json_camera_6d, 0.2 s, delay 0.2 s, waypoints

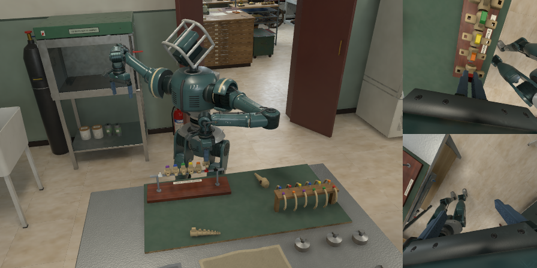R -433 -220 1785, 3 87 49, -86 -23 46, 110. L 22 117 1585, 3 88 48, -12 -47 87, 9. Base. Camera 1079, -3 -87 -49
{"right": {"position": [-0.433, -0.220, 1.785], "rotation": [-0.514, 0.433, -0.740, -0.857, -0.225, 0.464], "gripper": 0.110}, "left": {"position": [0.022, 0.117, 1.585], "rotation": [-0.992, 0.087, -0.090, -0.121, -0.474, 0.872], "gripper": 0.009}, "base": [0.000, 0.000, 0.000]}

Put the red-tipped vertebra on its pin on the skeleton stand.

{"right": {"position": [-0.433, -0.220, 1.785], "rotation": [-0.514, 0.433, -0.740, -0.857, -0.225, 0.463], "gripper": 0.110}, "left": {"position": [0.022, 0.122, 1.587], "rotation": [-0.992, 0.087, -0.090, -0.120, -0.475, 0.872], "gripper": 0.000}, "base": [0.000, 0.000, 0.000]}
